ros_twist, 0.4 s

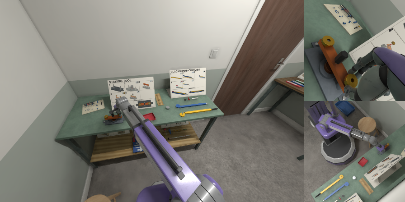R 675 323 879, -1 -2 -100, 88 48 -2, 22, tips 16 29 122, 24 65 123, 6 66 123, -8 28 67, -16 30 58. Base. Head -10 41. Camera 39 157 1544, 74 -13 -66, -17 -98 0

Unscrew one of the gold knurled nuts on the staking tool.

twist: {linear: {x: 0.003, y: 0.000, z: 0.005}, angular: {x: 0.02, y: 0.00, z: 1.58}}
gripper: {position: 0.007}
thumb: {thumb_x: 0.000, thumb_y: 0.000, thumb_z: 0.000}
index: {index_x: 0.000, index_y: 0.000, index_z: 0.000}
middle: {middle_x: 0.000, middle_y: 0.000, middle_z: 0.000}
ring: {ring_x: 0.000, ring_y: 0.003, ring_z: -0.002}
little: {little_x: -0.001, little_y: 0.002, little_z: -0.003}
cmd_vel: {linear: {x: 0.000, y: 0.000}, angular: {z: 0.000}}
head: {pan: 0.00, tilt: 0.00}
